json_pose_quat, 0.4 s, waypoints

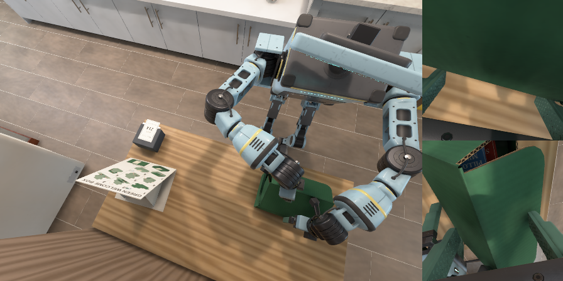R 547 -39 995, 1 34 -94, -100 3 0, 84. L 663 48 878, 3 -9 -100, 3 100 -9, 110. Base. Camera 699 -256 1771, -32 -16 -94, -27 96 -7
{"right": {"position": [0.547, -0.039, 0.995], "rotation": [0.124, -0.686, 0.706, 0.124], "gripper": 0.084}, "left": {"position": [0.663, 0.048, 0.878], "rotation": [0.018, 0.017, 0.999, -0.047], "gripper": 0.110}, "base": [0.000, 0.000, 0.000]}

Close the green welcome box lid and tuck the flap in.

{"right": {"position": [0.548, -0.038, 0.985], "rotation": [0.105, -0.684, 0.709, 0.141]}, "left": {"position": [0.661, 0.049, 0.877], "rotation": [0.018, 0.016, 0.999, -0.048]}}
